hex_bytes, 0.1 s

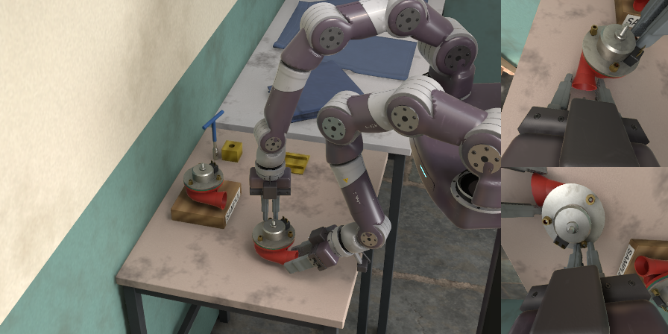R 15 1191 1443, -1 100 -1, -100 -1 4, 13. L 69 1242 1337, -74 61 27, 34 0 94, 46. Base. Camera 1269, -2 59 81, 100 3 0

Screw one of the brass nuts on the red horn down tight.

80781D8028077F9534DC9800800800800800800987800800800
